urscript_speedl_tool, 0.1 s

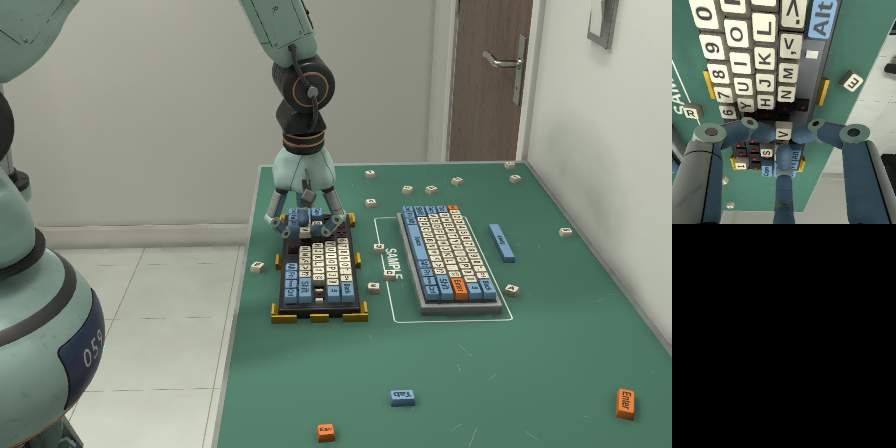R -51 496 1004, -2 99 14, -91 -8 40, 17, tips 0 -19 133, 14 9 133, -12 7 132. Base. Camera 540, 0 43 90, 100 0 0

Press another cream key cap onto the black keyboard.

speedl(in_tool([0.002, 0.000, 0.013, 0.00, 0.00, 0.00]), a=5)
rq_move(228)
set_thumb([0.000, 0.000, 0.000])
set_index([0.000, 0.000, 0.000])
set_middle([0.000, 0.000, 0.000])
set_base([0.000, 0.000, 0.00])
